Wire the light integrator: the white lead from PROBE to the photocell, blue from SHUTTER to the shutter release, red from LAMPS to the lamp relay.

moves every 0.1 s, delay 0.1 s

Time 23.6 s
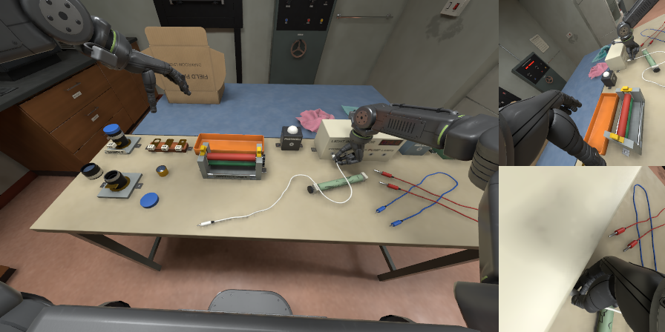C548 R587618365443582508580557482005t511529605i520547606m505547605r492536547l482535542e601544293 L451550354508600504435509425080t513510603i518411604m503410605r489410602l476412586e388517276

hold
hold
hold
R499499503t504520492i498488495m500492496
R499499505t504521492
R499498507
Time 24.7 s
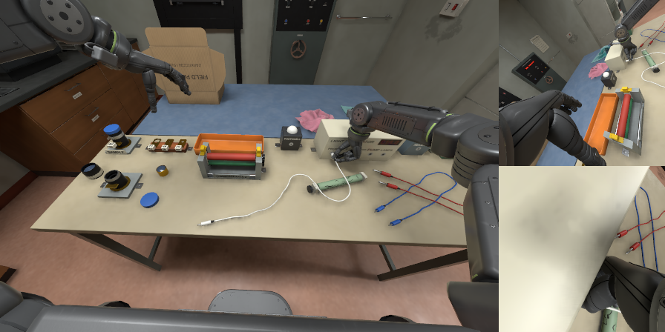C547 R587618369444582508580557482004t509530604i521546606m505548605r492536547l482535542e598546297 L451550354508600504435509425080t513510603i518411604m503410605r489410602l476412586e387517277

hold
R498499506
hold
hold
R499499500
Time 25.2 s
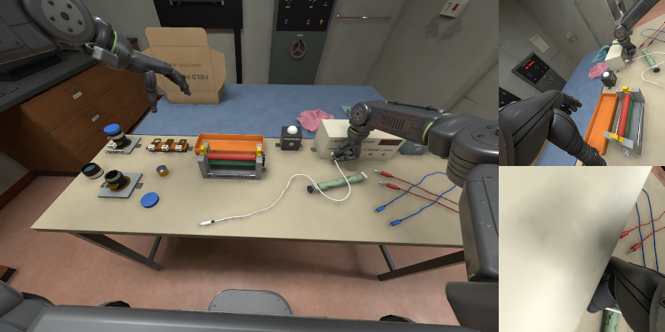C547 R587618370444582508580557482004t508530604i521546606m505547605r492536547l482535542e597546298 L451550355508600504435509425080t513510603i518411604m503410605r489410602l476412586e388517277

R500500498
R500500496
R500500495t504515495i497491497m500494497
Rt501505498i499497499m500498499
Rt499500500i500501500m500501500
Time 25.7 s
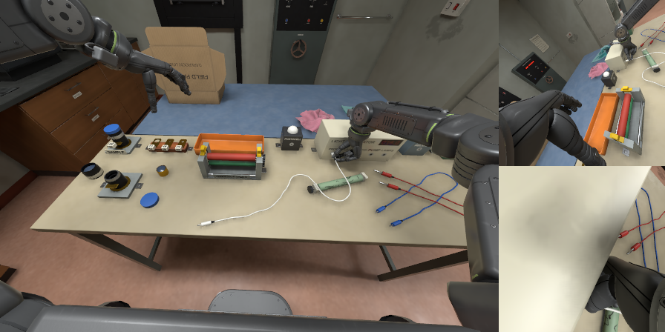C548 R587618369444582508580557482004t509530604i521546606m505547605r492536547l482535542e598546296 L451550354508600504435509425080t513510603i518411604m503410605r489410602l476412586e388517276

Rt499499500i500501500m500502500
Rt499499500i500502500m500503500
Rt499499500i500502500m500503500
Rt500496499i500507499m500505500r500500501l500500501
Rt502494499i499508499m500506500r500498503l501498502
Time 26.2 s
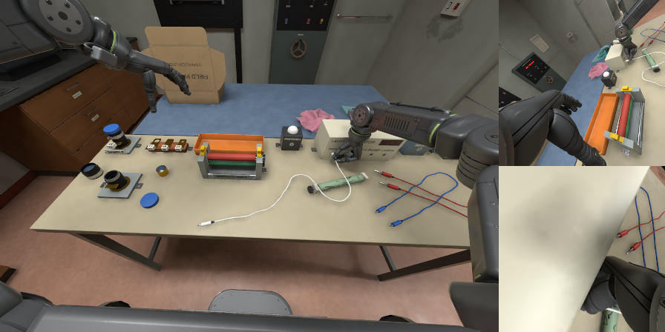C548 R587618368444582508580557482010t509527605i521549606m505550605r492536547l482535542e599545295 L451550354508600504435509425080t513510603i518411604m503410605r489410602l476412586e388517276

Rt503496500r500499505l500499503
Ri499503500r500499503l500499505
R499498498t502500500r500500502l500499504
R496490491r500500502l501499503e503488496
R489481483500499500500t501500500l501499502e509481490
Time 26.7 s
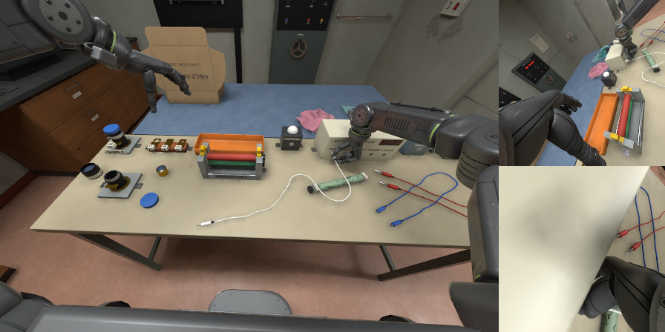C548 R587618368444582508580557482022t512522605i520557605m505556605r492534551l482533547e599545295 L451550354508600504435509425080t513510603i518411604m503410605r489410602l476412586e388517276

R471475473500497500500r500500502
R453474466500493500500r500500502l500500501
R437476464501485500500
R430479465501476500500m500501500r500500502e496479498
R427482468501468498500
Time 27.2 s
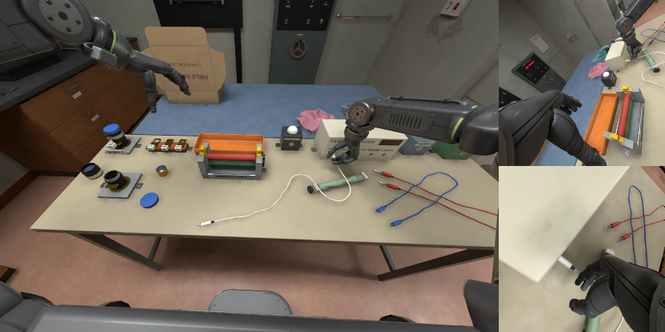C548 R578611360443582506581557486022t512522604i520557606m505556605r492534554l482532550e603537290 L451550354508600504435509425080t513510603i518411604m503410605r489410602l476412586e387517276

R428485470501464497500
R429487471503462493500
R431488472504462491500e469482517
R432488472507463489500e463479518
R433489472508463488500e458478518
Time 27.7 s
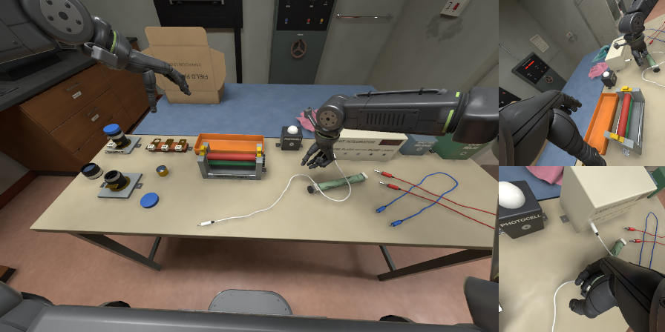C548 R547604347452586483582551528022t512522604i520557606m505557605r492534556l482532550e597529293 L451550354508600504435509425080t513510603i518411604m503410605r489410602l476412586e388517276

R432489472510464488500e454479517
R430490471511465489500e450480516
R430490471511471491500e443476513
R432490471509478494500e438474509
R440491474506487496500e443479506
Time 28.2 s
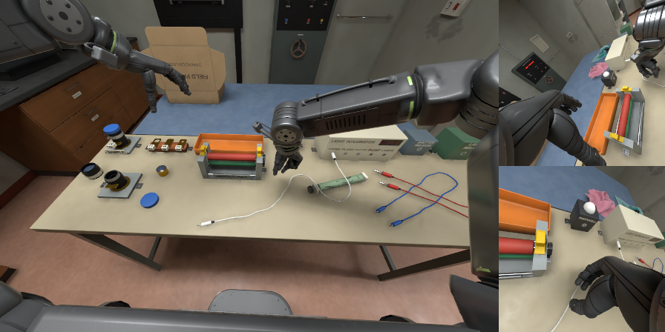C548 R521601337477595478565532569022t512522604i520557606m505557605r492534556l482532550e579520300 L451550354508600504435509425080t513510603i518411604m503410605r489410602l476412586e388517276

R451493479e454488504
R468496486e471496503
R484498492500499501500e485499501
R495499496e495500501
hold
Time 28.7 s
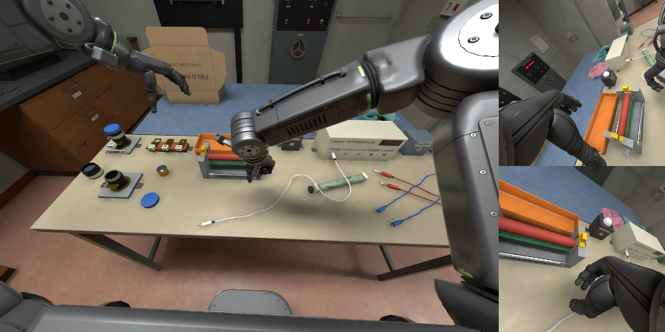C548 R503599330483597480558526578022t512522604i520557606m505557605r492534556l482532550e562515302 L451550354508600504435509425080t513510603i518411604m503410605r489410602l476412586e388517276

hold
hold
B500500501
B498500510
B495501526
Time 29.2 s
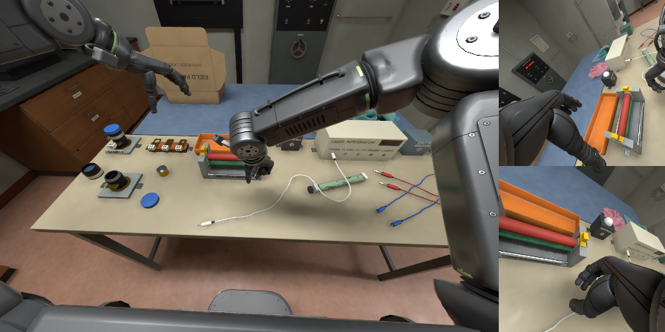C548 R502599329483596480557526578022t512522604i520557606m505557605r492534556l482532550e562515302 L451550354508600504435509425080t513510603i518411604m503410605r489410602l476412586e388517276

B492502544
B490502557
B488502565
B487502565
B489502559
